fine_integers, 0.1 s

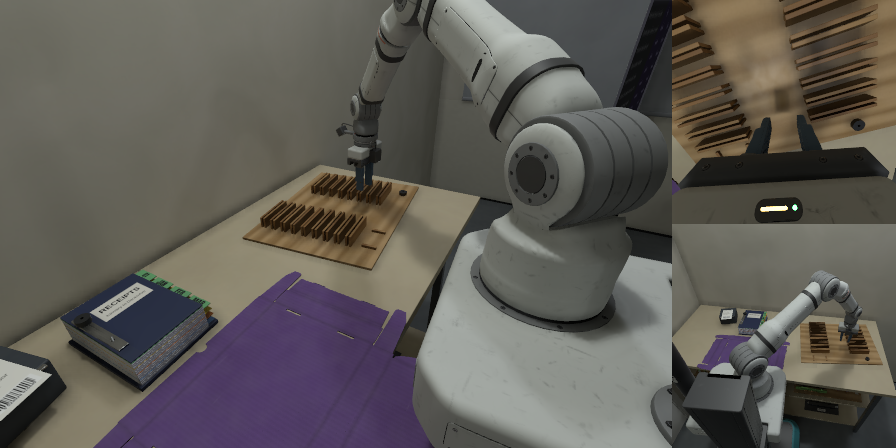R 502 -467 96, 1 0 -100, -16 -99 0, 36. Base. Camera 123 434 535, 40 -76 -51, -89 -45 -3
50239,-46715,9595,-31298,2571,-137,3619,0,0,0

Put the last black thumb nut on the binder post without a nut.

48332,-52039,9243,-31490,108,-85,3620,19,0,3
